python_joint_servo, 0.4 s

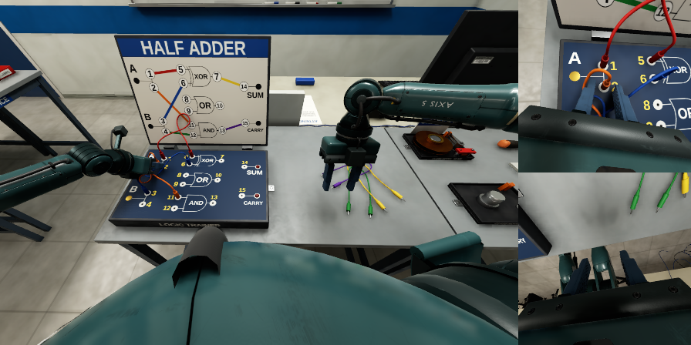R joints 97 67 -105 117 -74 90 -118, 328 -276 154, -32 9 -94, -23 -97 -1, 51. L joints 71 51 -92 89 63 -35 22, 600 223 67, 57 -30 -76, -46 -89 0, 30. Torso joints 410. Base. Head -13 50. Camera 104 -18 533, 63 -15 -77, -23 -97 0
right.servo_j([1.692, 1.172, -1.829, 2.046, -1.291, 1.568, -2.065])
right.gripper.move(0.051)
left.servo_j([1.242, 0.884, -1.606, 1.556, 1.105, -0.608, 0.389])
left.gripper.move(0.030)
torso.move(0.410)
base.move(0.000, 0.000, 0.000)
head.move(-0.234, 0.872)

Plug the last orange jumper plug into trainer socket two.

right.servo_j([1.661, 1.172, -1.840, 1.973, -1.260, 1.572, -2.094])
left.servo_j([1.311, 0.939, -1.566, 1.678, 1.090, -0.779, 0.504])
